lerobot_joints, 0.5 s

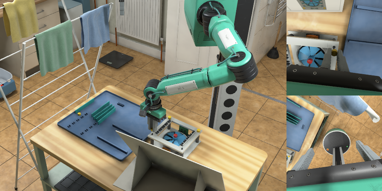R joints 108 25 -86 105 -71 97 -98, 498 -38 1298, 0 0 -100, 0 -100 0, 110. L joints 79 94 -106 113 79 -65 67, 378 550 967, 0 0 -100, 72 -69 0, 15. Torso joints 780. Base. Camera 502 1781 2018, -5 -82 -58, -100 6 1
{"right_j1.pos": 107.6, "right_j2.pos": 24.9, "right_j3.pos": -85.5, "right_j4.pos": 104.7, "right_j5.pos": -71.4, "right_j6.pos": 97.2, "right_j7.pos": -98.4, "right_grip.pos": 100, "left_j1.pos": 79.0, "left_j2.pos": 94.3, "left_j3.pos": -106.2, "left_j4.pos": 113.2, "left_j5.pos": 79.4, "left_j6.pos": -64.8, "left_j7.pos": 67.3, "left_grip.pos": 14, "t1.pos": 780.2, "forward.pos": 0.0, "left.pos": 0.0, "turn_left.pos": 0.0}

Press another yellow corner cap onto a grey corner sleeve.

{"right_j1.pos": 107.6, "right_j2.pos": 24.9, "right_j3.pos": -85.5, "right_j4.pos": 104.7, "right_j5.pos": -71.4, "right_j6.pos": 97.2, "right_j7.pos": -98.4, "right_grip.pos": 100, "left_j1.pos": 78.6, "left_j2.pos": 94.3, "left_j3.pos": -106.5, "left_j4.pos": 112.8, "left_j5.pos": 79.1, "left_j6.pos": -64.1, "left_j7.pos": 67.1, "left_grip.pos": 7, "t1.pos": 780.2, "forward.pos": 0.0, "left.pos": 0.0, "turn_left.pos": 0.0}
